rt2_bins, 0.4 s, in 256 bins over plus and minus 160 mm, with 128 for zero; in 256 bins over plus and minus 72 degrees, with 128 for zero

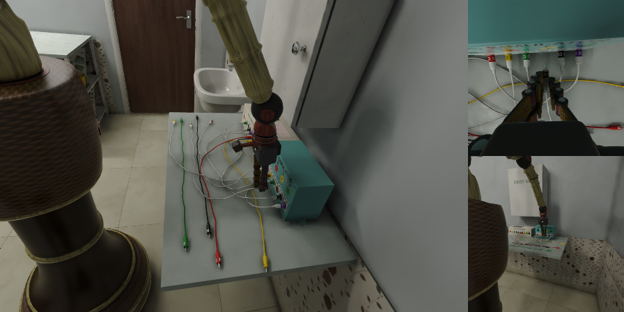R 622 -357 75, 13 -5 -99, -34 -94 0, 11. Base. Camera 207 -769 604, 46 66 -60, 86 -50 11

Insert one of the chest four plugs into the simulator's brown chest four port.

0 135 126 119 128 128 128 255 128 128 128
